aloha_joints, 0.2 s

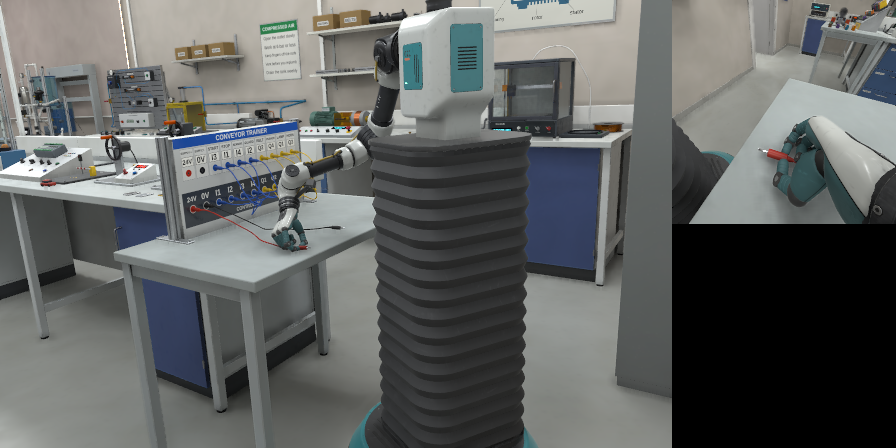R joints -14 38 94 83 -62 -35, 295 -289 775, -25 42 -87, 85 52 1, 0, tips 18 36 105, 20 56 107, 6 43 66, -9 40 59, -21 41 53. Torso joints 432. Base. Camera 832 1214 1256, -39 -89 -25, -91 41 -6
[-0.249, 0.661, 1.645, 1.446, -1.080, -0.611, 0.00, 0.018, 0.036, 0.105, 0.020, 0.056, 0.107, 0.006, 0.043, 0.066, -0.009, 0.040, 0.059, -0.021, 0.041, 0.053, 0.432, 0.000, 0.000, 0.000]

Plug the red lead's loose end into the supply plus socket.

[-0.250, 0.660, 1.643, 1.446, -1.080, -0.611, 0.00, 0.019, 0.046, 0.100, 0.021, 0.046, 0.101, 0.006, 0.043, 0.064, -0.009, 0.041, 0.057, -0.021, 0.042, 0.052, 0.432, 0.000, 0.000, 0.000]
